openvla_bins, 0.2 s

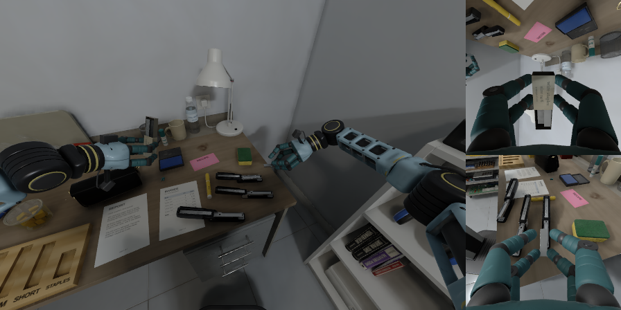R 164 26 612, -83 47 32, -10 -67 73, 18, tips 18 -17 131, 19 17 131, -19 13 132, -19 -12 132. L -255 -19 473, 36 -18 92, -91 -29 30, 29, tips 19 22 131, 19 -23 131, -19 -22 131, -19 23 131. Base. Head 0 42. Camera 543, 0 -74 -67

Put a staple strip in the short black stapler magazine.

128 142 142 128 128 132 41 128 128 128 128 128 128 128 128 128 128 128 128 122 130 123 129 130 128 32 128 128 128 128 128 128 128 128 128 128 128 128 128 128 128 128 128
